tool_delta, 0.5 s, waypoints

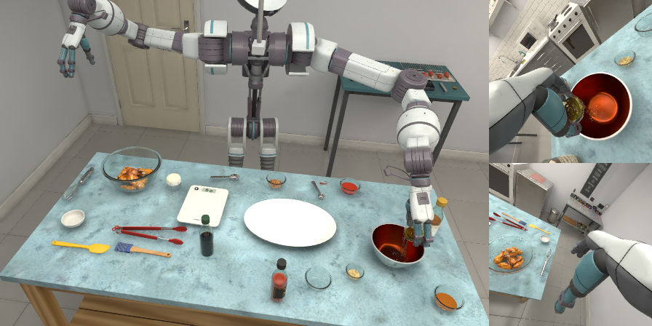R -659 611 1425, 0 100 -1, -32 -1 -95, 119, tips 21 -14 152, 30 130 154, 6 130 155. L 615 933 847, 17 99 0, 3 -1 100, 68, tips 22 -15 153, 30 -102 154, 6 -104 154. Base. Camera 1060, 2 61 79, 100 -3 0

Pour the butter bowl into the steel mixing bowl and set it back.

R501500500t500500500i500500500m500500500 L512500497500453500485t501482498i500511499m500507499 B500500500
